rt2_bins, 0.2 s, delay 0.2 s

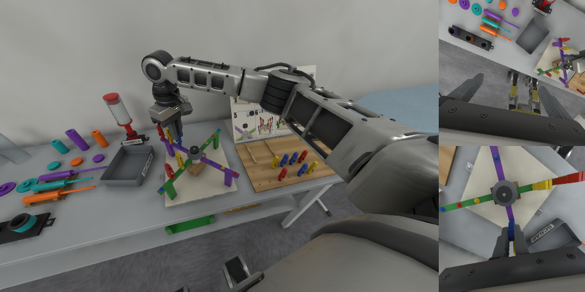R 515 -57 154, 0 0 -100, -57 82 0, 11. L 437 230 425, 0 0 -100, 0 -100 0, 110. Base. Head -24 45. Camera 114 -33 474, 65 -29 -71, -41 -91 0

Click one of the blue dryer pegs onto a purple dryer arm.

0 128 128 120 128 128 128 254 128 128 128 128 128 128 0 128 128 128 128 128
